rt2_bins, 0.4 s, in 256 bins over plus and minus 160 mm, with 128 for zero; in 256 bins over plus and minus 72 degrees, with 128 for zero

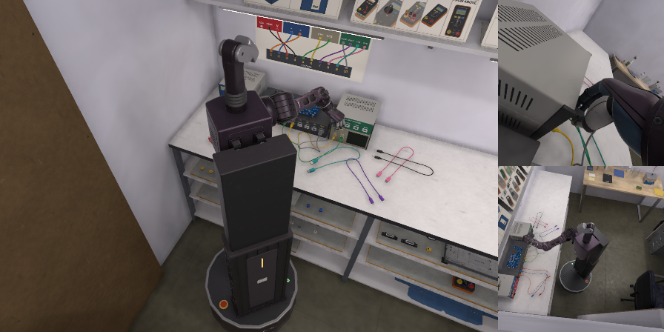R 315 -593 935, -3 -11 -99, -78 -62 9, 14, tips 10 25 104, 20 51 106, 4 53 107, -11 43 101, -23 44 92. Base. Camera -750 227 2125, 62 -20 -76, -34 -94 -3

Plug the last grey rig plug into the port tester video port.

0 131 124 128 128 128 128 254 128 128 128 128 128 128 128 128 128 128 128 128 128 128 128 128 128 128
